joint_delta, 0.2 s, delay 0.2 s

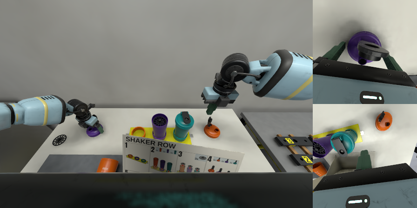R joints 109 52 -96 114 -83 89 61, 407 -240 259, 0 1 -100, 1 -100 -1, 0. L joints 96 52 -124 82 -86 54 10, 468 407 18, 1 1 -100, -33 -94 -1, 110. Torso joints 513. Base. Camera 100 0 616, 71 0 -71, 0 -100 0

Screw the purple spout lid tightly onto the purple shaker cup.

R500500500500500500500501 L493495495494500488500500 B500500500
